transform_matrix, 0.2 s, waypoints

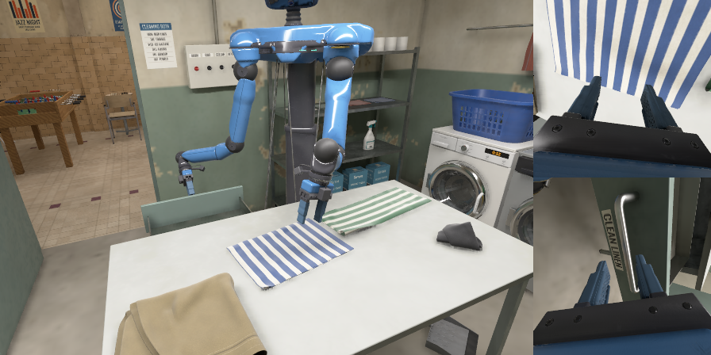R 259 -479 779, 53 52 -67, 48 47 74, 40. L 612 233 967, 21 -15 -97, -77 58 -26, 60. Base. Camera 1454 434 1476, -85 -35 -39, -37 93 -3
right matrix: -0.701 0.479 0.529 0.259 0.713 0.469 0.521 -0.479 0.002 0.743 -0.670 0.779; gripper: 0.040
left matrix: -0.604 -0.770 0.207 0.612 -0.797 0.584 -0.155 0.233 -0.001 -0.258 -0.966 0.967; gripper: 0.060
base: 0.000 0.000 0.000

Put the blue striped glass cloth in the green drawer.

right matrix: -0.707 0.475 0.524 0.256 0.707 0.474 0.525 -0.482 0.001 0.741 -0.671 0.782
left matrix: -0.604 -0.770 0.206 0.612 -0.797 0.585 -0.152 0.232 -0.004 -0.256 -0.967 0.967
